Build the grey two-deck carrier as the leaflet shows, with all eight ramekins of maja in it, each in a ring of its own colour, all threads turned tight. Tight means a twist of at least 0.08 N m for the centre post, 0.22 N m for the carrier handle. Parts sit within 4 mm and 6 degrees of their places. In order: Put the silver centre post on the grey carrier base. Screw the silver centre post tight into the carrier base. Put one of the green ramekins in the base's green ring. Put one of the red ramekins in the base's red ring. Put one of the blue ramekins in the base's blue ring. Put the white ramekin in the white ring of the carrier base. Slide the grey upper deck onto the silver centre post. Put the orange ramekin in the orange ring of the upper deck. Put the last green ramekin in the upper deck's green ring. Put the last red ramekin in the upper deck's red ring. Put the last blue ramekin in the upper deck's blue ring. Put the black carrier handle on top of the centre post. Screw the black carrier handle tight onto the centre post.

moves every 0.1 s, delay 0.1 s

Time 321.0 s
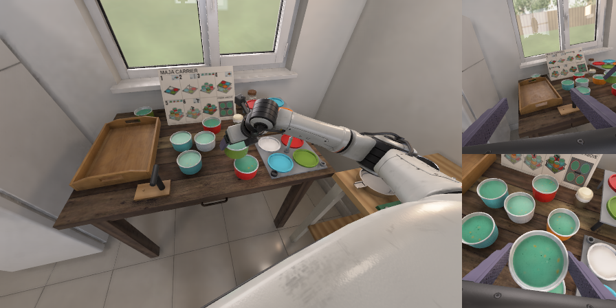C545 R504605370476582552591501541104e591565314 L387551250495522597600501505128e423602169

R557502498500510500500e540480476
R557503498500510500500e540477473
R557504497500511500500e535473473
R556505497500511499500e531469473
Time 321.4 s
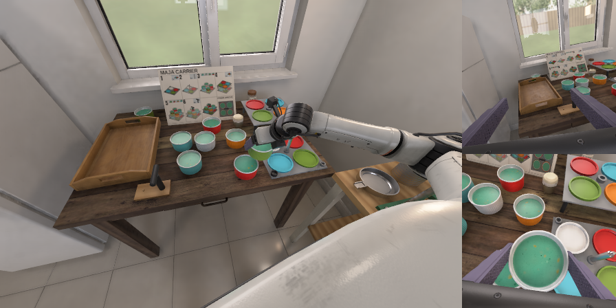C545 R530606369484582555597501526104e610556304 L387551250495522597600501505128e423602169

R556505497500510499500
R557505499500510499500
R556506502500510500500
R554508507500510500500
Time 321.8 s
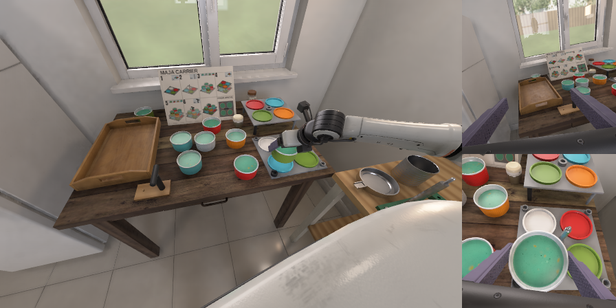C545 R555609369494582557599500510104e622541291 L387551250495522597600501505128e423602169

R551510512500509499500
R545512517500508499500
R538514518499506499500
R526513515500503500500
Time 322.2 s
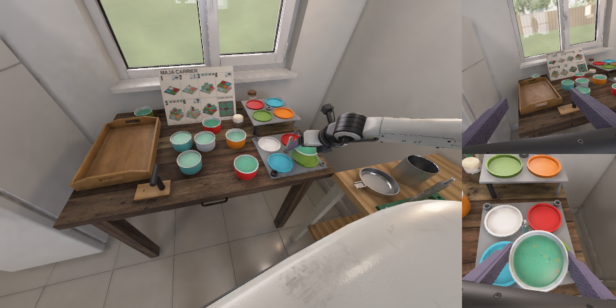C545 R577614374502582557600500497104e625532285 L387551250495522597600501505128e423602169

R515512510
R507507504
hold
hold
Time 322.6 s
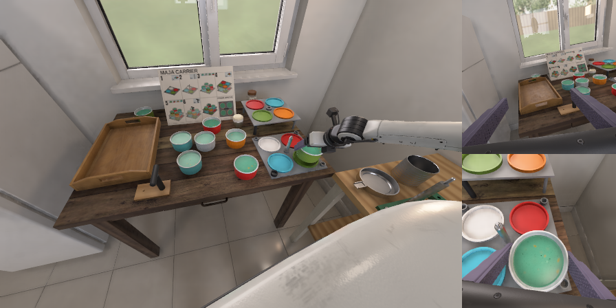C545 R585620379503582557600501494104e625533286 L387551250495523597600501505128e423602169

hold
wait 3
R499497500
hold
hold
